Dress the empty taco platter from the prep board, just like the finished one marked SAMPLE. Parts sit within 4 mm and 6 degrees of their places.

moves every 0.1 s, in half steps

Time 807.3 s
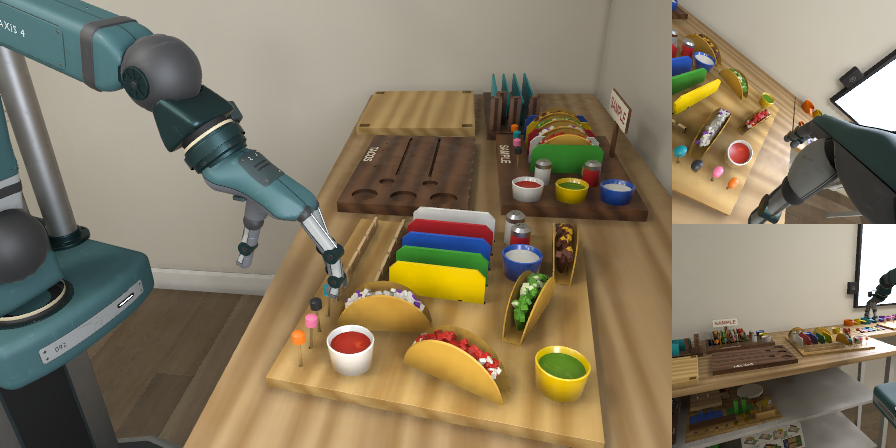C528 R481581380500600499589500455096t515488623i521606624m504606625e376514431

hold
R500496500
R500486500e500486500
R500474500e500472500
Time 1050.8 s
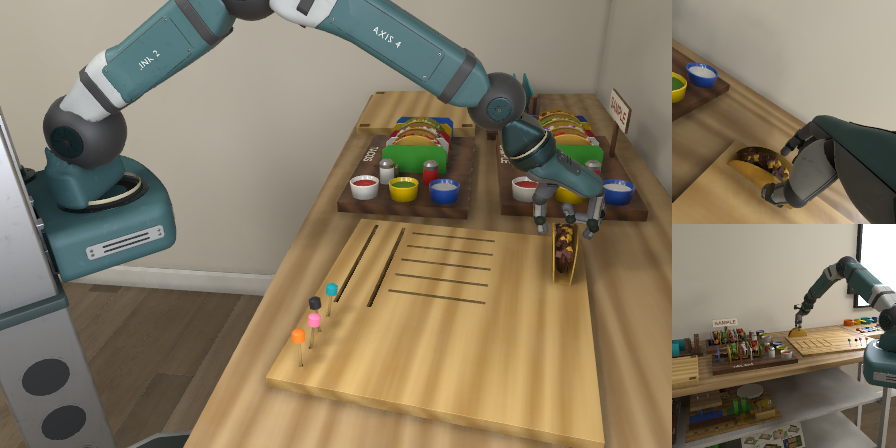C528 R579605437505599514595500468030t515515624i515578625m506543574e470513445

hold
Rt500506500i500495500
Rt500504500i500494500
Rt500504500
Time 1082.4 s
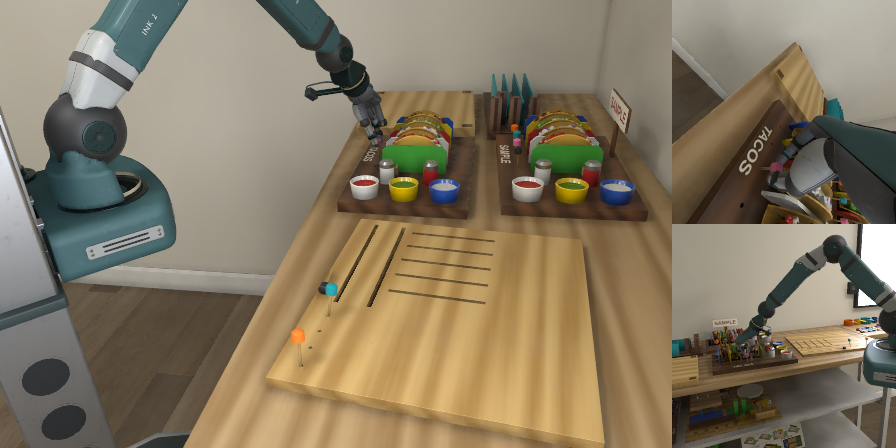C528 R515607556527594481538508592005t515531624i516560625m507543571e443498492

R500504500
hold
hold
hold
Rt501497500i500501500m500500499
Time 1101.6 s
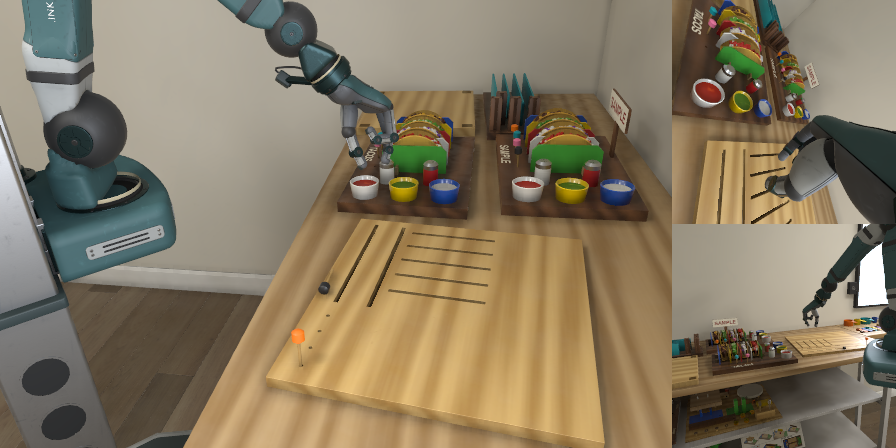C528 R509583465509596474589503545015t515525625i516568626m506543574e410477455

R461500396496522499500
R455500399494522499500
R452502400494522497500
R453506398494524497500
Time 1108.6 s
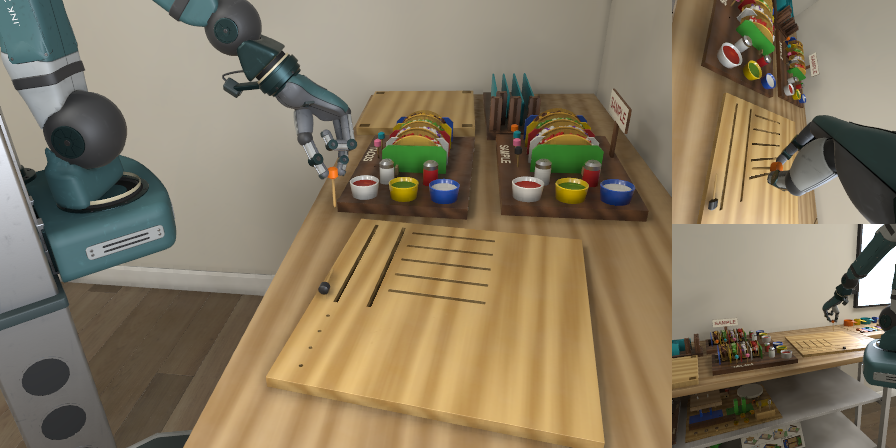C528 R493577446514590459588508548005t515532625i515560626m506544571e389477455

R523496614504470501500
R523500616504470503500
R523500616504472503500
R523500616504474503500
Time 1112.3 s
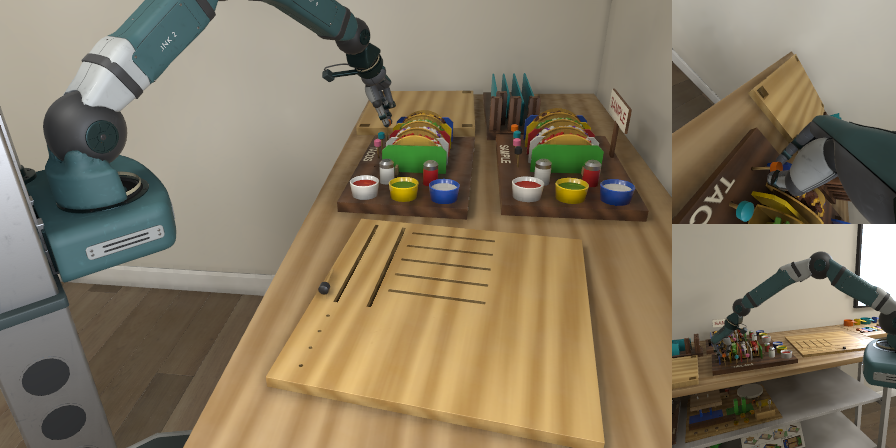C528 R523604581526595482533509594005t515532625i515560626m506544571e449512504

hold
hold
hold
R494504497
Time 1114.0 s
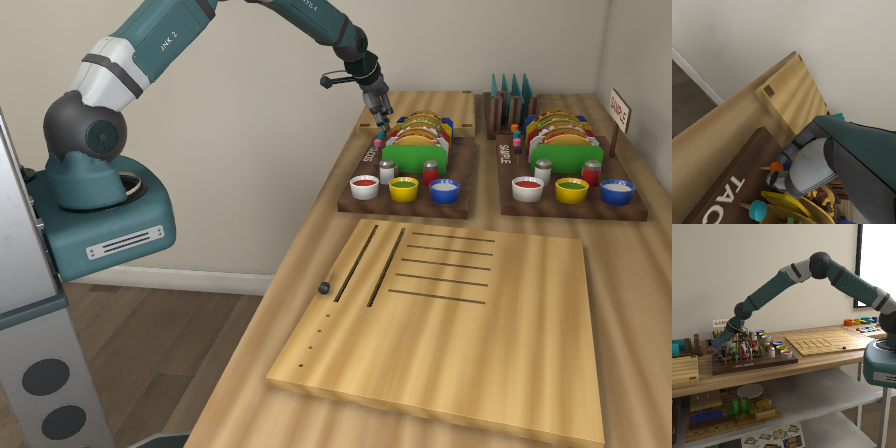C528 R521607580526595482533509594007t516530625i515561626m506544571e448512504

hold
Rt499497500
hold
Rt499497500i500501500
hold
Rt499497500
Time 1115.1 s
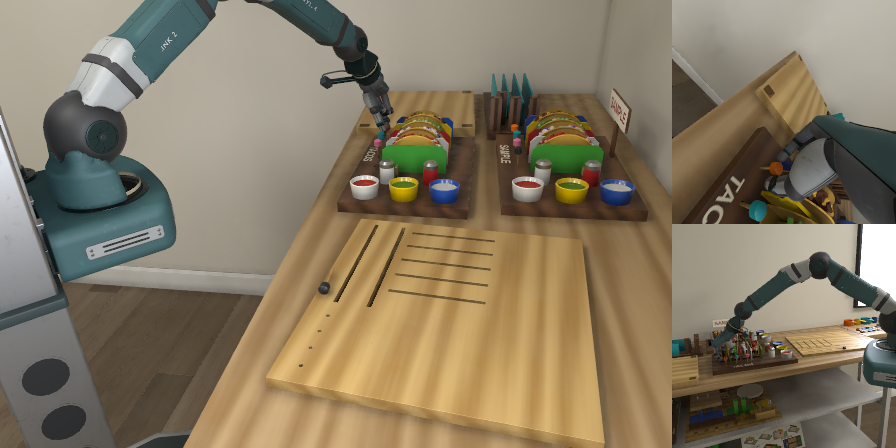C528 R521607580526595482533509594015t515525625i516567626m506543573e448512504

Rm500501501
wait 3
R500496500i499500499
R500490500
R500482500
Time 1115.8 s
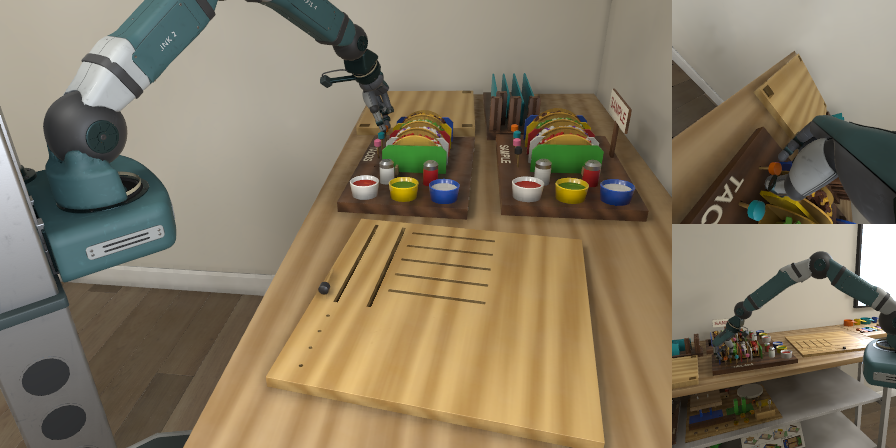C528 R521606580526595482533509594015t515526625i515568625m507544574e448512504

R501476496
R502472476502508502500
R503468450506516503500
R505460426509524506500
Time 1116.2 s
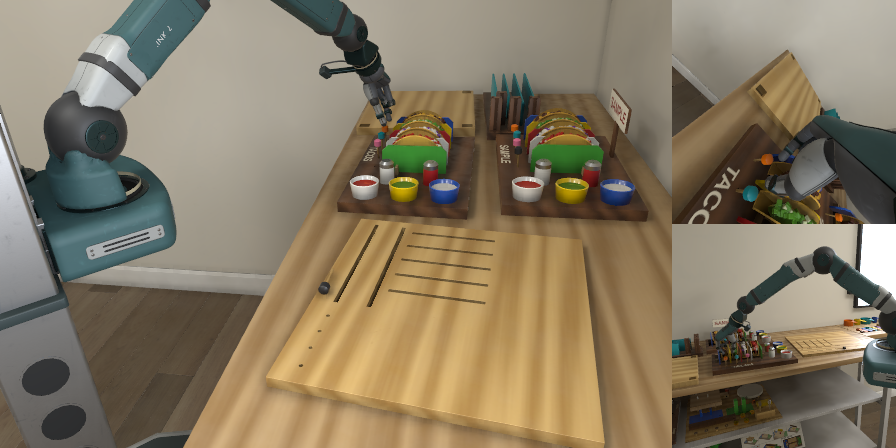C528 R522601576524595482536508593015t515526625i515568625m507544574e446506500

R505454412511530506500
R506452406513532506500
R507454402513534506500
R509462402513534508500
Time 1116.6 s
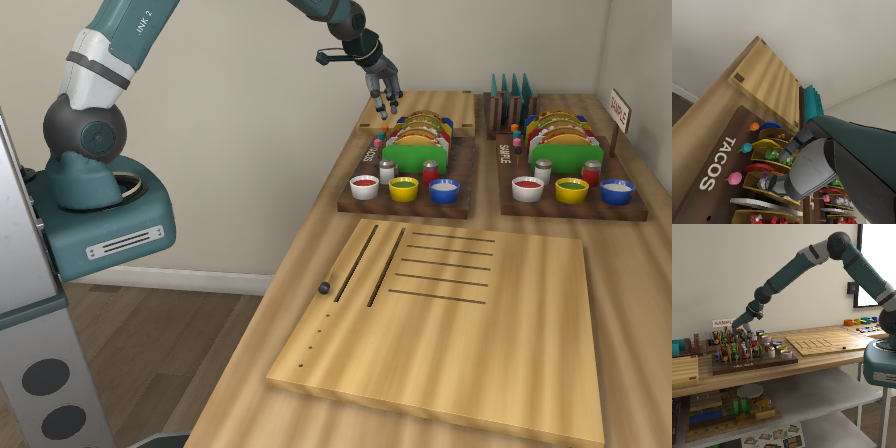C528 R522590555516598488559500581015t515526625i515568625m507544574e441494487

R509470402511534508500
R509478402511534506500
R508482404513534504500
R508488404513534504500
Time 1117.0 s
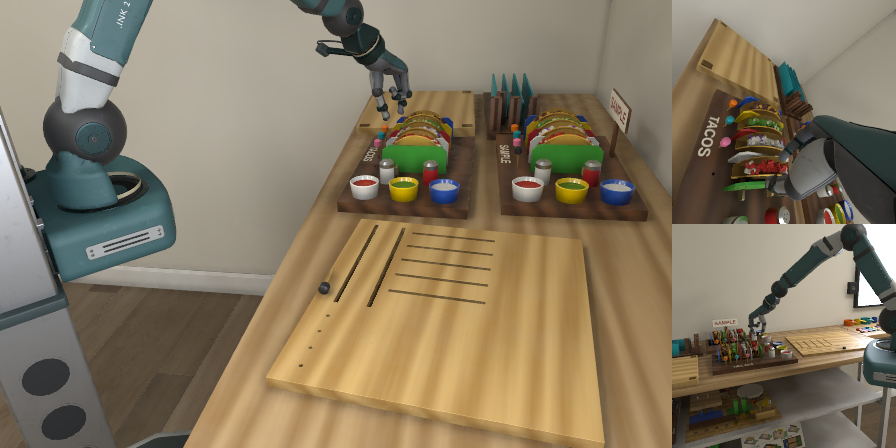C528 R523585537509599494576497565015t515526625i515568625m507544574e435487476

R506494406511534504500
R506498408513534504500
R508500408513534504500
R508500408512534502500
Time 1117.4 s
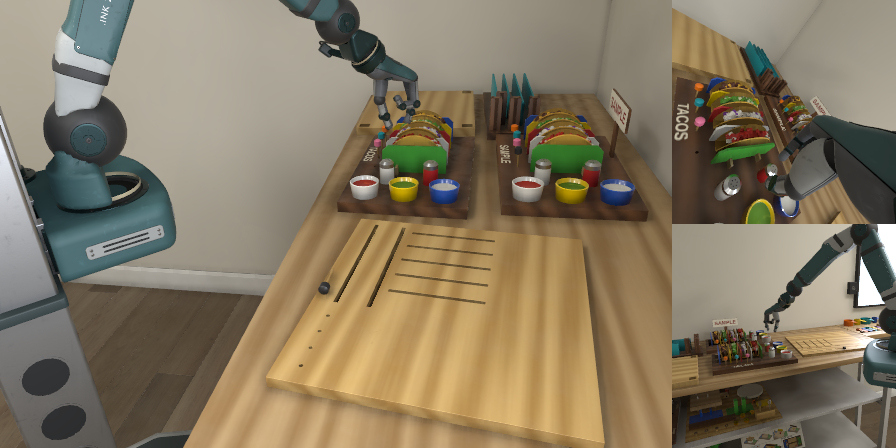C528 R524584517506600503590493543015t515526625i515568625m507544574e431483468

R506500408512534502500
R506500408512534502500
R505500410512534500500
R505502412514534500500
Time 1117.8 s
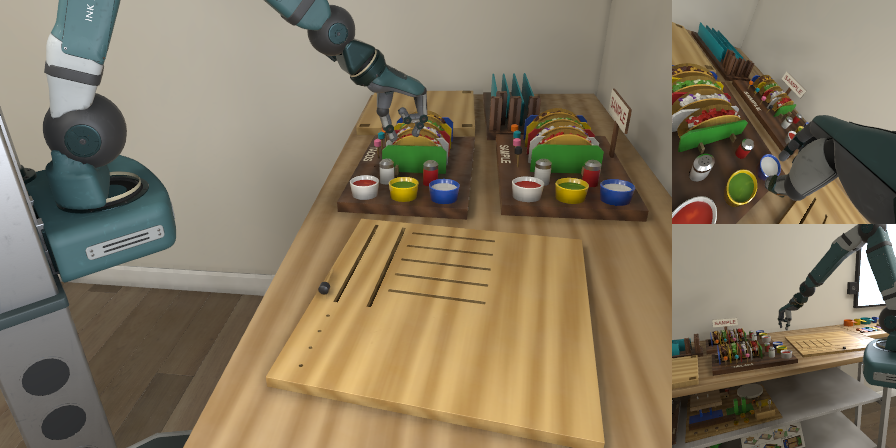C528 R525584496507599513599491514015t515526625i515568625m507544574e427481462

R505500412514534500500
R503500409512534500500
R503502409512534500500
R503502411513534498500
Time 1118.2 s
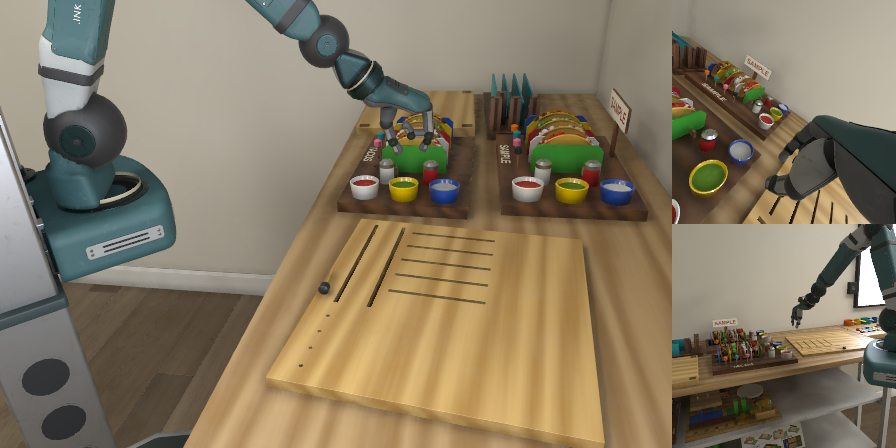C528 R526584477511597522599491487015t515526625i515568625m507544574e424480457

R503504413513534498500
R503506411513534496500
R501510411513534496500
R501512411513534496500
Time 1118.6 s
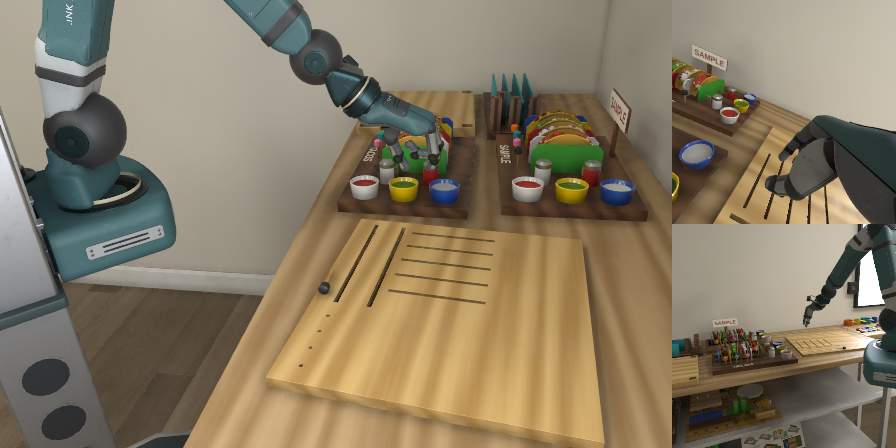C528 R526585462519594528593492464015t515526625i515568625m507544574e424479454

R501518411513534496500
R501522411513534496500
R501526411513534494500
R501530411513534494500
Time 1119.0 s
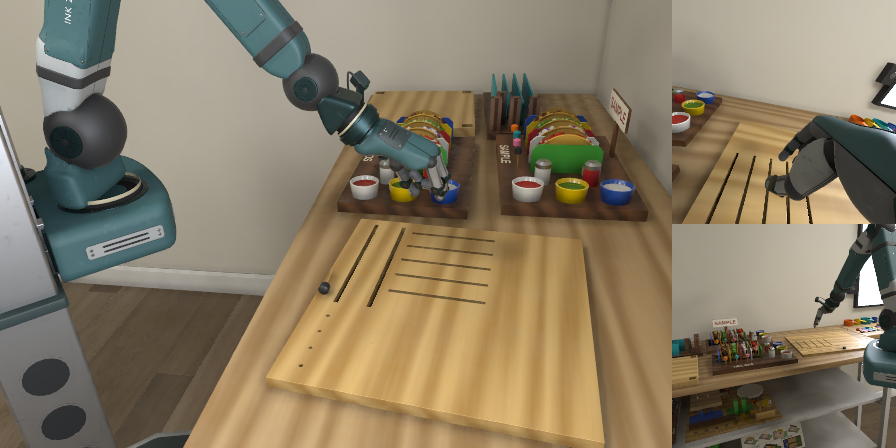C528 R527590441531590532578495438015t515526625i515568625m507544574e428481449

R501534411513534494500
R501536413513532494500
R500534419511528494500
R499524437507522493500
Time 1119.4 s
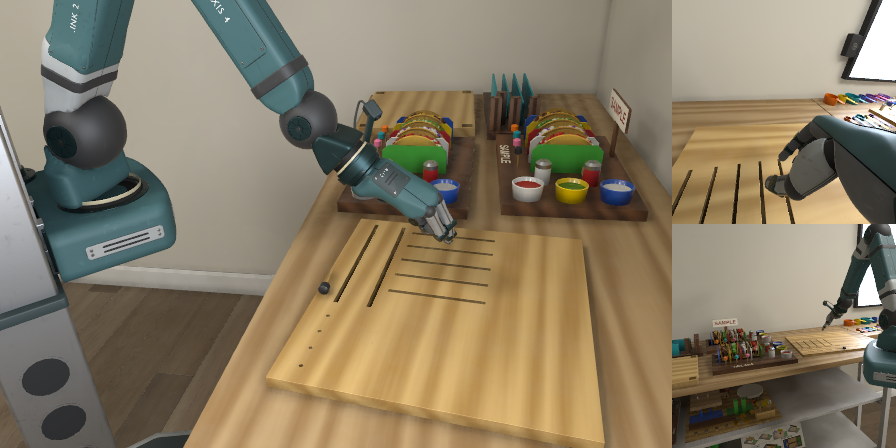C528 R528596425541585532563499422015t515526625i515568625m507544574e435484443

R499516457505514495500
R498508477502508498500
hold
hold
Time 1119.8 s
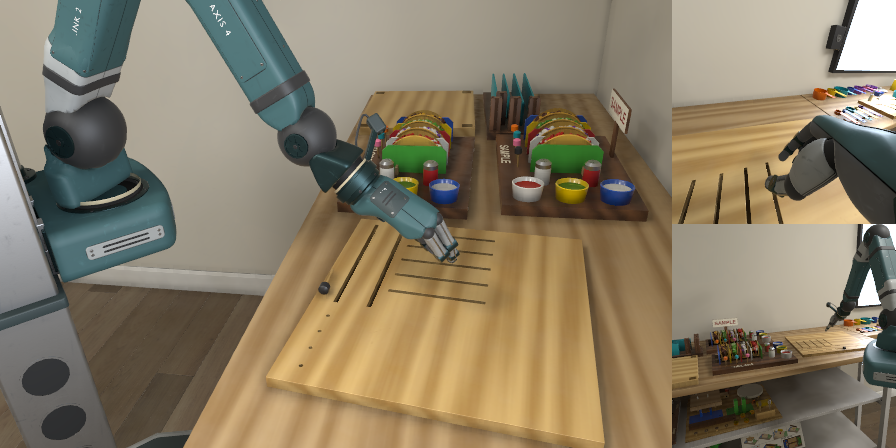C528 R528599418547583531555500417015t515526625i515568625m507544574e437486441

hold
hold
B500500506
B500500516
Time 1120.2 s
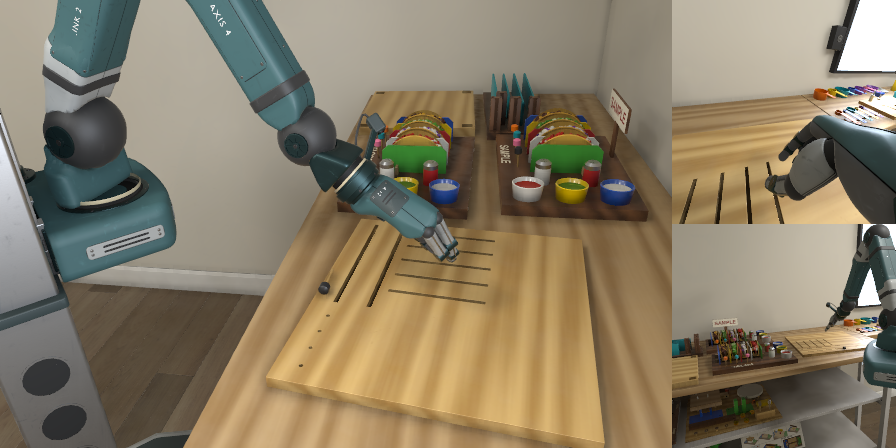C528 R528599418547583531556500417015t515526625i515568625m507544574e437486441

R500500500 B500500528
B500500538
R500500502 B501500548
B501500556
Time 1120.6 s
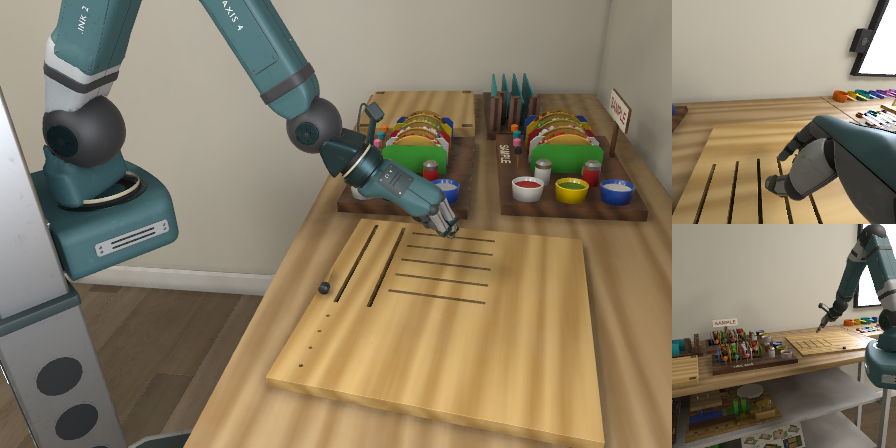C528 R530599437542583537566500425015t515526625i515568625m507544574e438486447

B501500564
R500500500 B500500569
B500500574
R500500502 B501500576
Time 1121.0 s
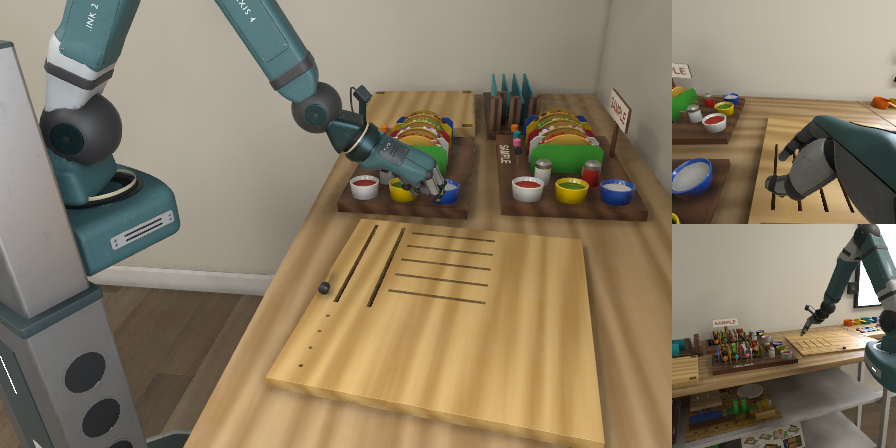C528 R529599468533583545581500441015t515526625i515568625m507544574e436486457

B501500577
B501500577
R500500500500500500500 B501500575
B501500570
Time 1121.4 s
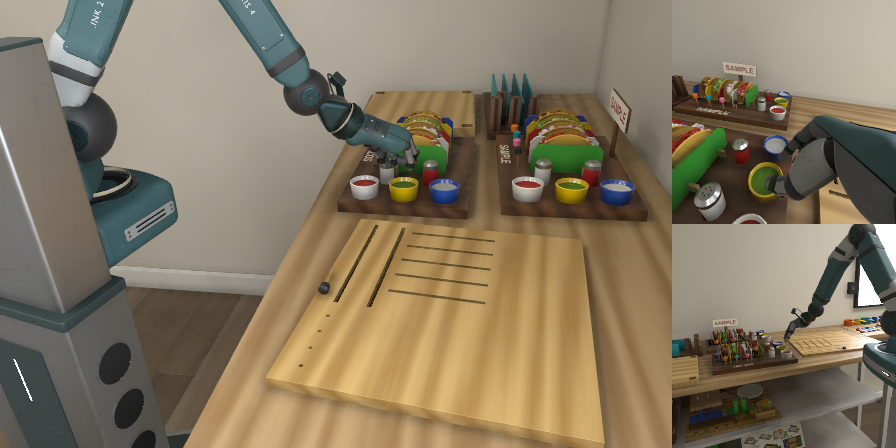C528 R520599501521583552592500462015t515526625i515568625m507544574e433486468

R500500500 B500500565
B500500558
B501500550
B501500540
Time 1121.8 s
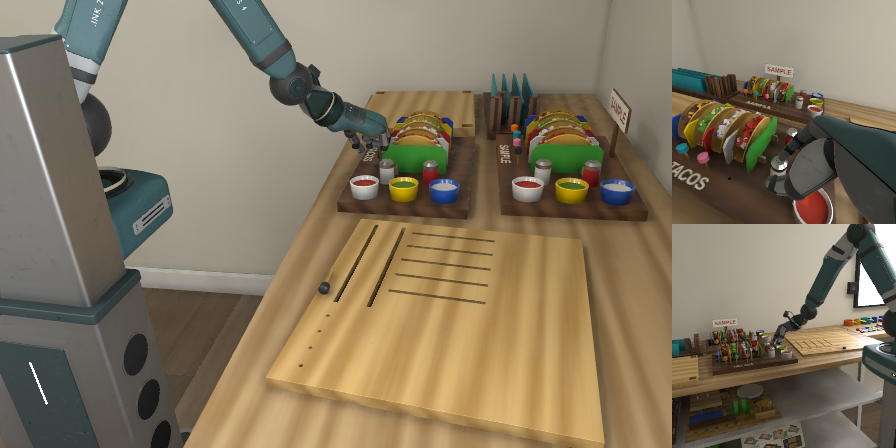C528 R510599521513583555597500476015t515526625i515568625m507544574e428486476

R502500500 B500500530
B500500519
B500500508
R500500500 B496500501
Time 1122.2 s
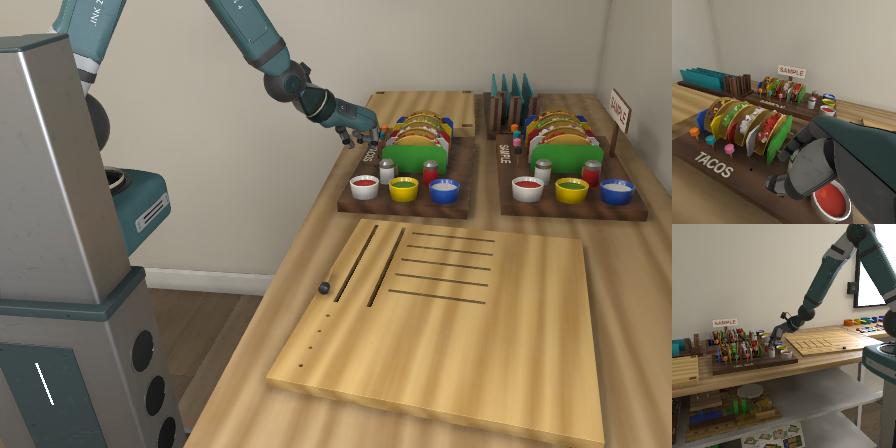C528 R505599528510583555598500483015t515526625i515568625m507544574e426486479

B488500499
B478500499
B469500499
R500500498 B460500499
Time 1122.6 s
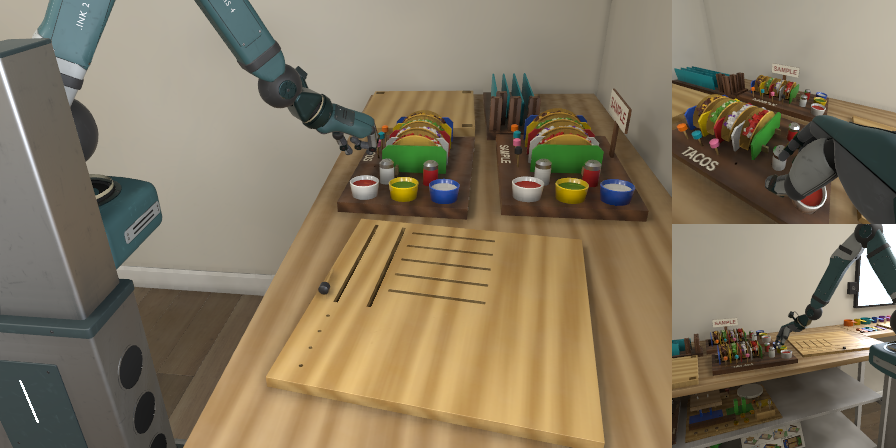C528 R504599520510583555598500482015t515526625i515568625m507544574e425486470

B453500499
B447500499
B442500499
B437500499
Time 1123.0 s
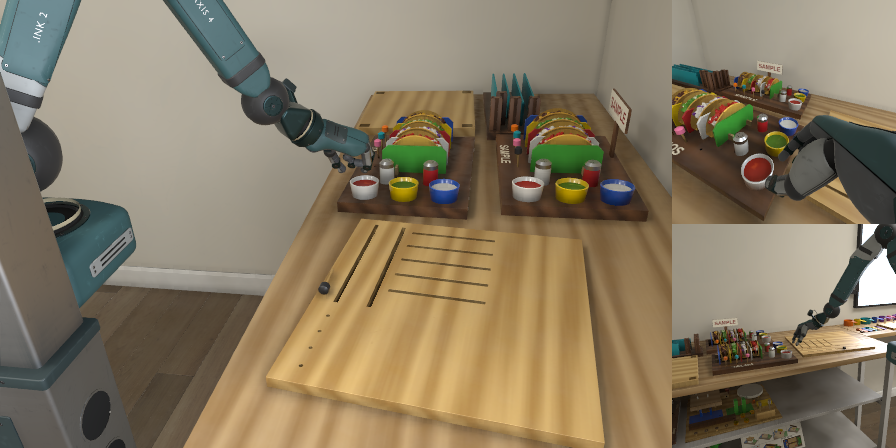C528 R500599493510583555598500482015t515526625i515568625m507544574e421486447

B434500499
B432500499
B432500499
B434500499
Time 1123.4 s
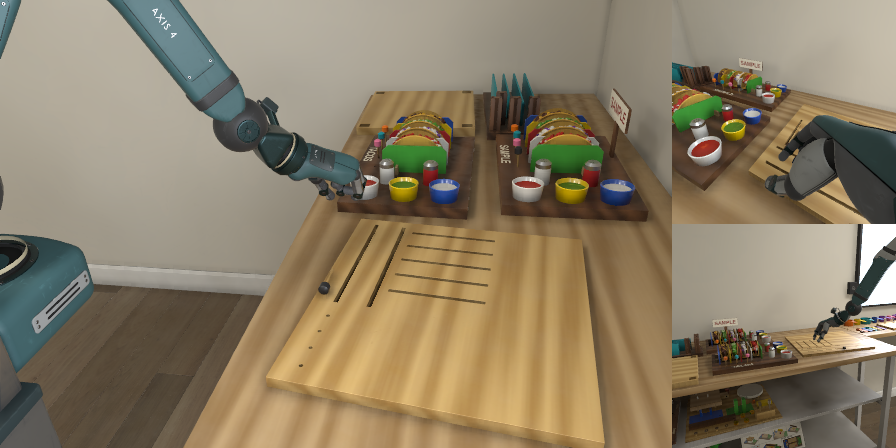C528 R494599463510583555598500482015t515526625i515568625m507544574e415486418

B436500499
B440500499
B445500499
B451500499
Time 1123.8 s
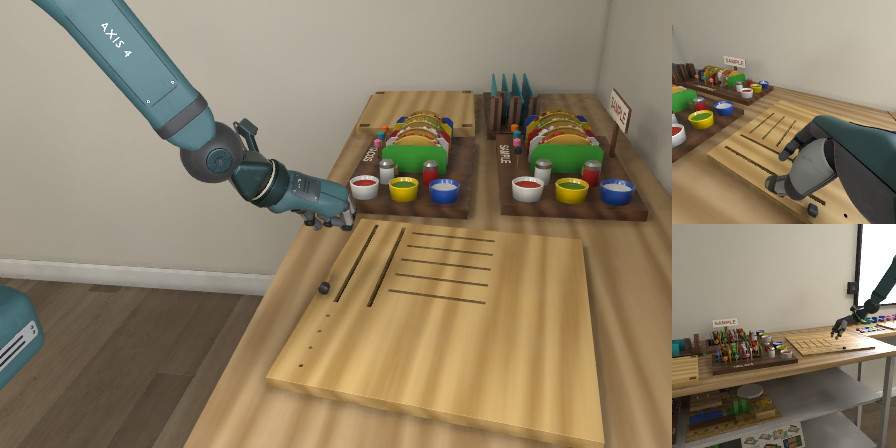C528 R490599437510583555598500482015t515526625i515568625m507544574e411486392

B458500499
B466500500
B475500500
B484500500
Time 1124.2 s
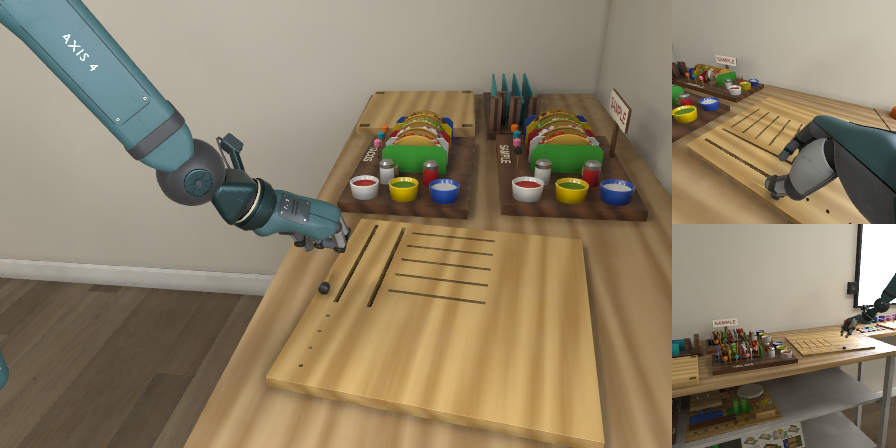C528 R488599424510583555598500481015t515526625i515568625m507544574e408486376

hold
hold
hold
hold
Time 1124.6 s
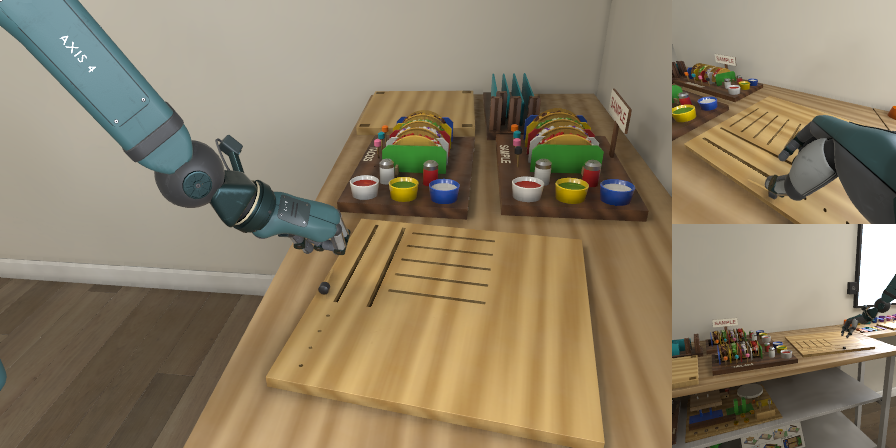C528 R487599423510583555598500481015t515526625i515568625m507544574e408486375

hold
R498514500502502500500t500498499i500502500
R498530500504504499500
R498544498507504497500t500498500
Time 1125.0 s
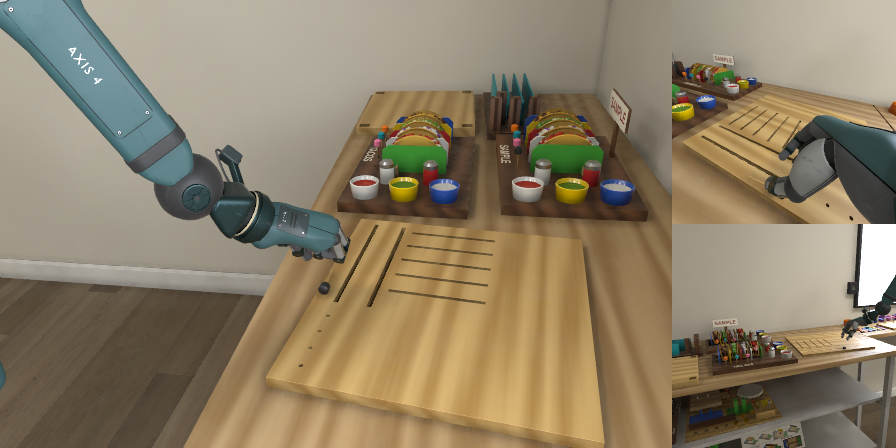C528 R487604423512582557598500480017t515524624i515569625m507544574e410487376

R496552497509506497500
R496550499
R498542500504502501500
R500534498502502500500
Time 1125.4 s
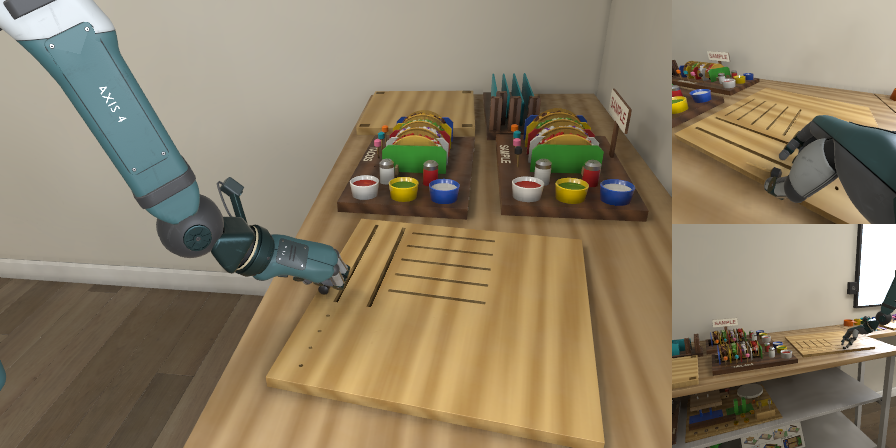C528 R487614423514579560597500477018t515523624i515570625m507544574e418493380

R500526498
R500514500
R500504500
hold
hold
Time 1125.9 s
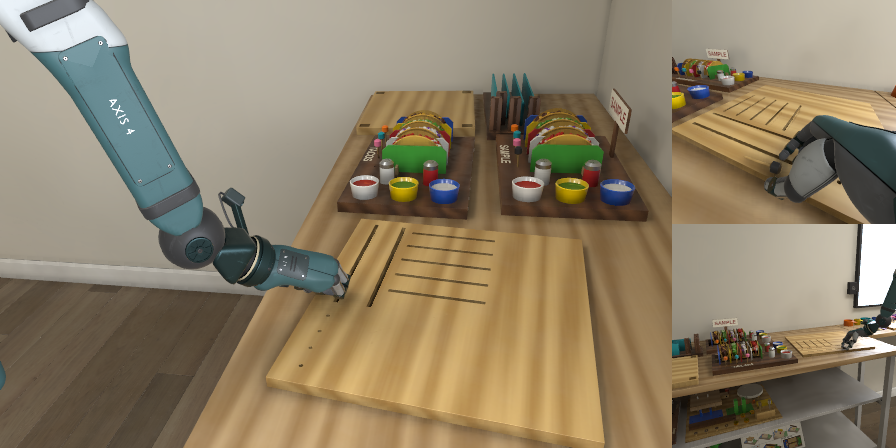C528 R487617423514579560597500477018t515523624i515570625m507544574e421495381

Rt500506500i500496500
hold
Rt500506500i500496500
Rt500505500i500496500
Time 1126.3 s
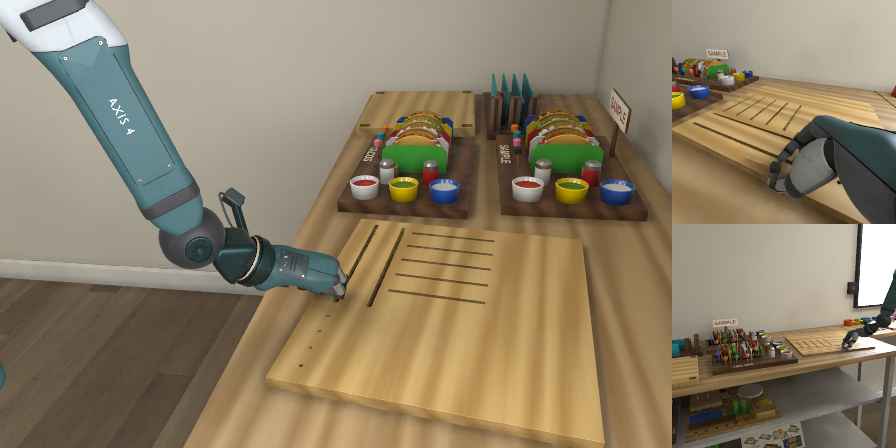C528 R487617423514579560597500477010t515530625i515566625m507544574e421495381

Rt500504500i500496500
Rt500505500i500501500
Rt500505500i500501500
Rt500505500
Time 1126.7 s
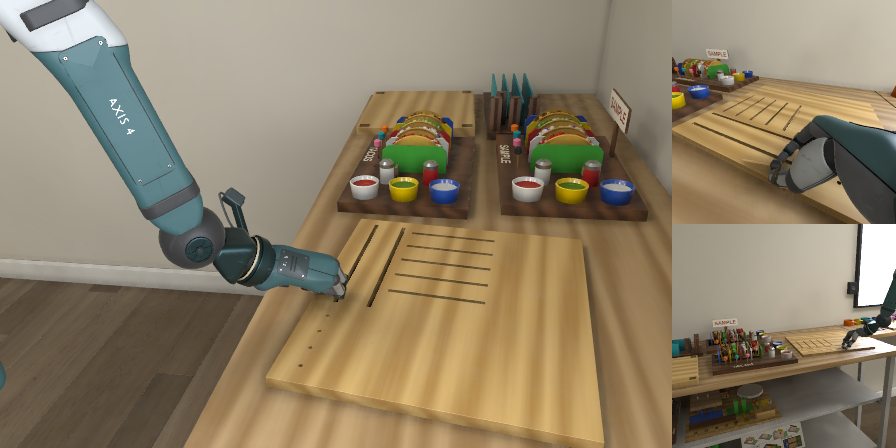C528 R487617423514579560597500477004t515535625i515566625m507544574e421495381

Rt500505500
Rt500502499i500498499
Ri500497499m500500499
Rt500502499m500500498
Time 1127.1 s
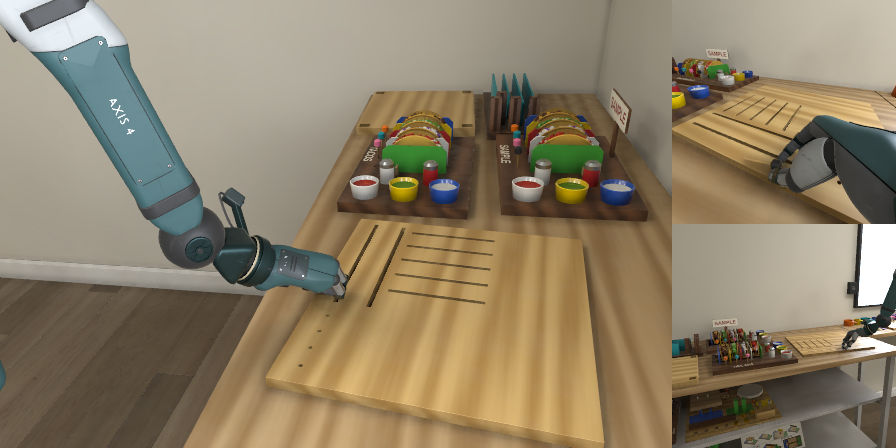C528 R487617423514579560597500477004t515535625i515566625m507544573e421495381

R500496502494496501500m500500497
R501490504486488502500
R503486507480484501500
R503486507477480502500t500502499
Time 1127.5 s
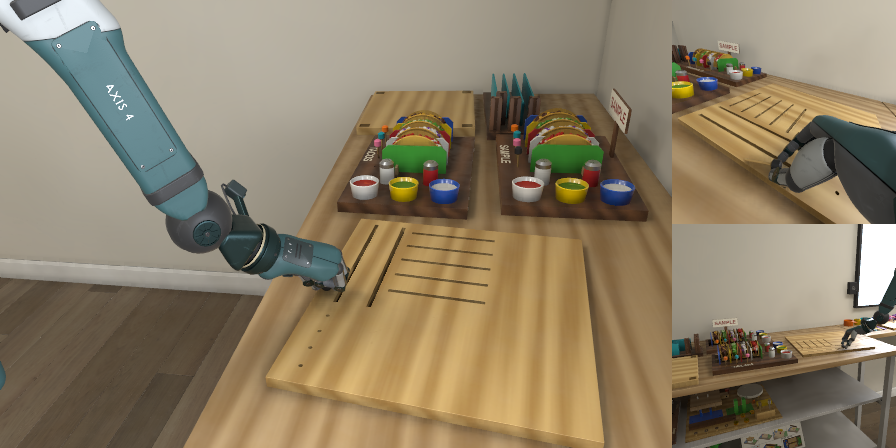C528 R487615423508586551599499486003t515536624i515565625m507544571e419494380

R503486507477480504500m500500499
R503484507477480504500
R501486506478478500500
R501488506478476498500
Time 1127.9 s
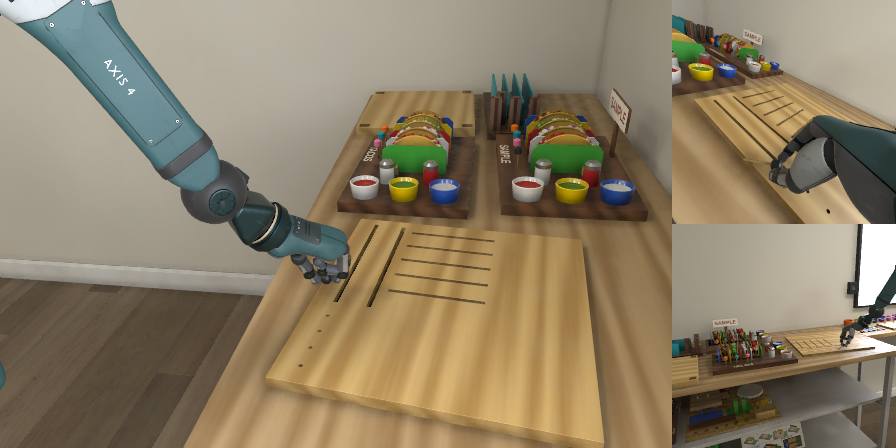C528 R487612424500593536600499503003t515536624i515565625m507544570e416491379

R503488507478474498500
R501488508478472496500
R501488508478472496500
R501488506478472496500
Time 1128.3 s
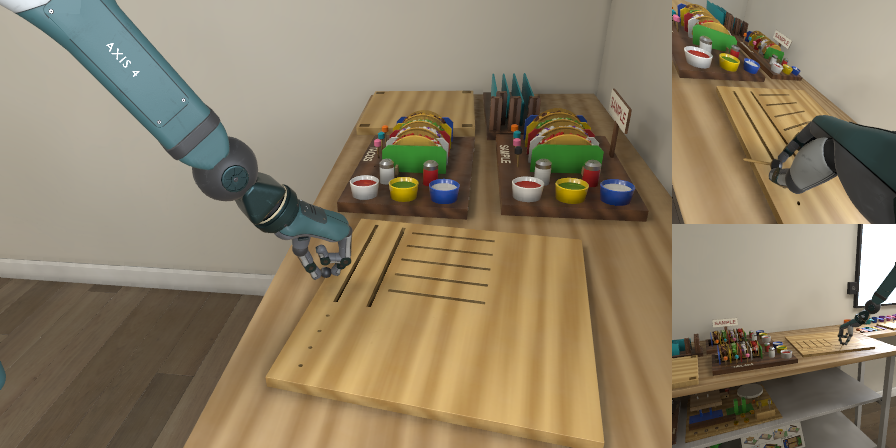C528 R487610425496598519597499524003t515536624i515565625m507544570e414490379

R501488506480472497500
R499490506483474495500
R499492506485476493500
R499494506485476491500
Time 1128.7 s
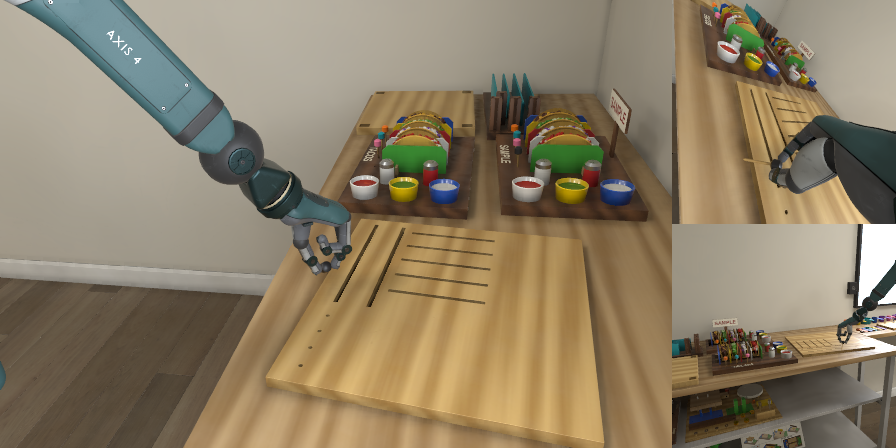C528 R487608426499600505591499542003t515536624i515565625m507544570e413490379

R499494506485476491500
R499494506485476491500
R499494506485476491500
R497494506485476491500
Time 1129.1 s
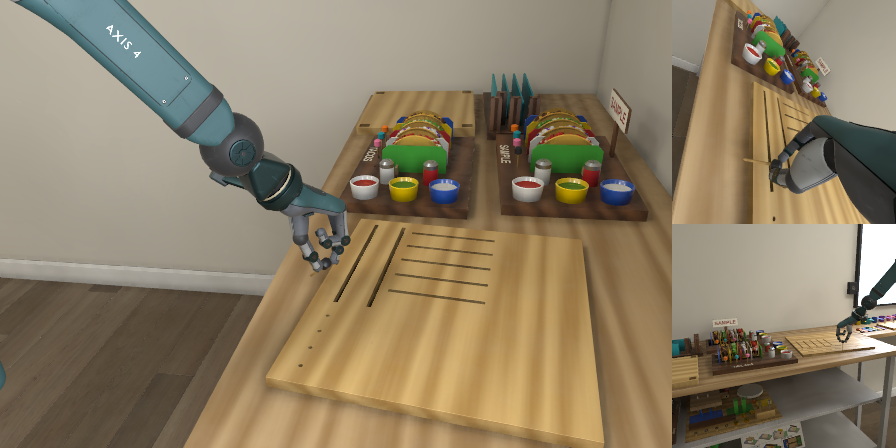C528 R487606426506600494581499559003t515536624i515565625m507544570e412489380

R497494506486476489500
R497494506486474487500
R497494506486472485500
R495494505485470483500
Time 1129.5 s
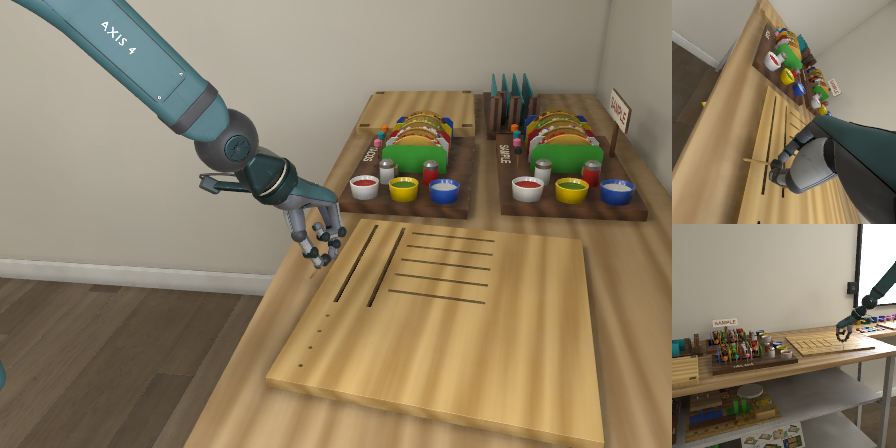C528 R487605427518597485567499574003t515536624i515565625m507544570e410489380

R495494505485470483500
R495494503487472483500
R495496503487474482500
R495498503489476480500
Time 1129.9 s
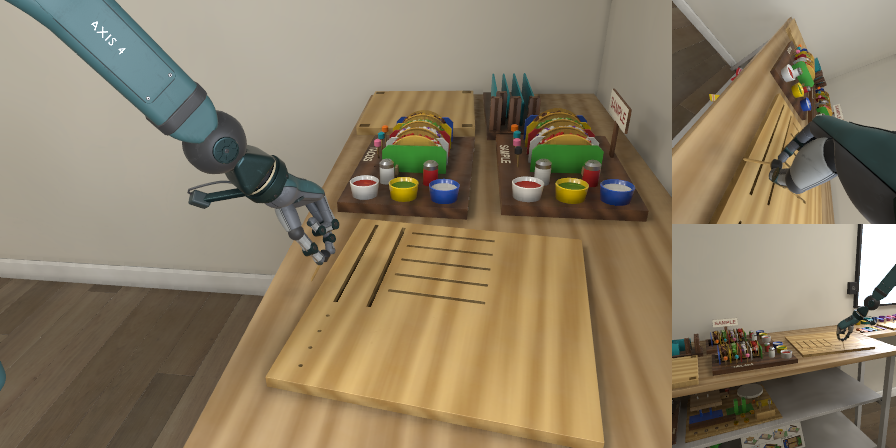C528 R487604428535592480550500587003t515536624i515565625m507544570e409488380

R495498503491478480500
R497498504491480480500
R496498501491480480500
R496498501492480478500
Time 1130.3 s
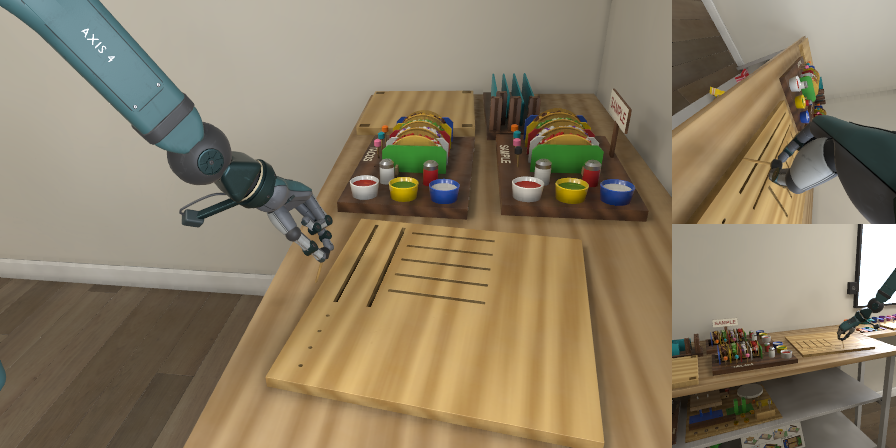C528 R487603428552583481535499594003t515536624i515565625m507544570e408487381

R496500501492482478500
R498502502494484479500
R498502502496486479500
R496502501496486479500
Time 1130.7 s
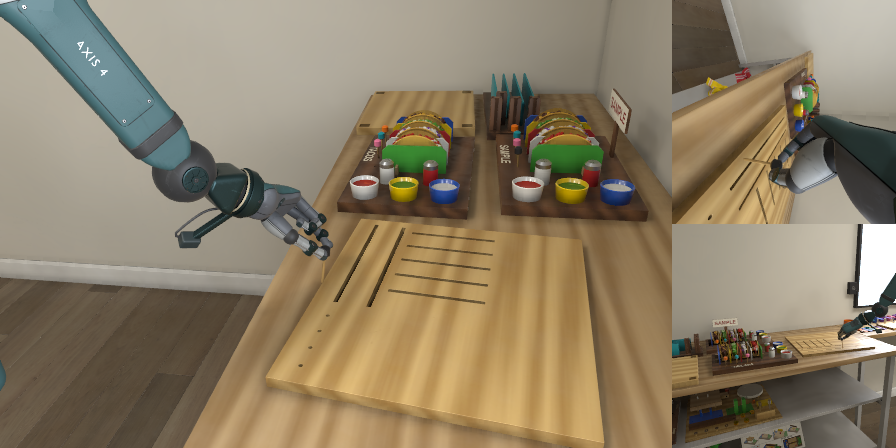C528 R487603429567572484524499597003t515536624i515565625m507544570e408488381

R496502501494486479500
R498504502494488479500
R498502502497492483500
R498500502499496492500
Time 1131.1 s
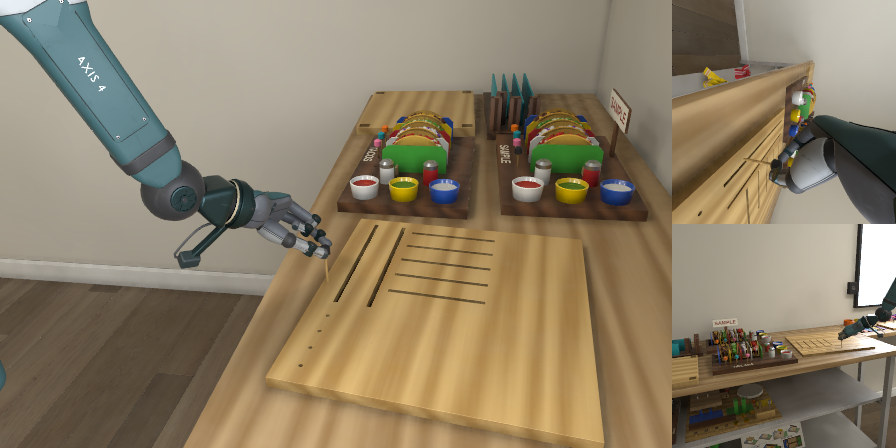C528 R487603429578562488516500599003t515536624i515565625m507544570e410489383

hold
hold
hold
R500490498
R500478500
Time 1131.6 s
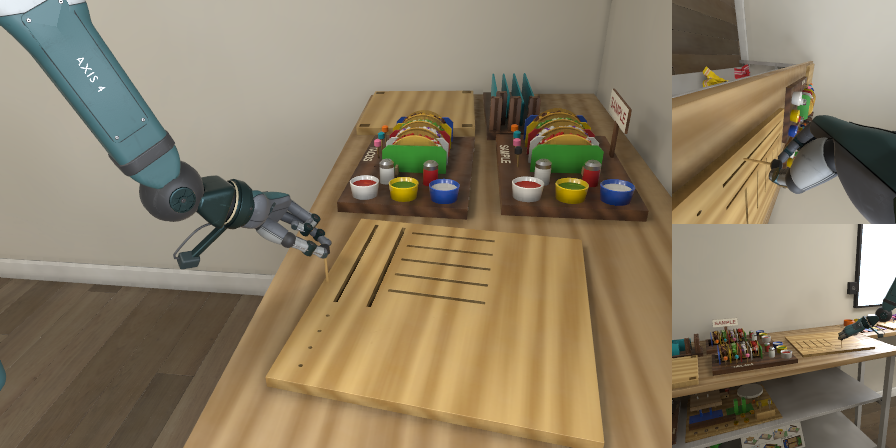C528 R487602429578562488516500599003t515536624i515565625m507544570e409489383

R500468500
R500462500
R500466500
R500474500
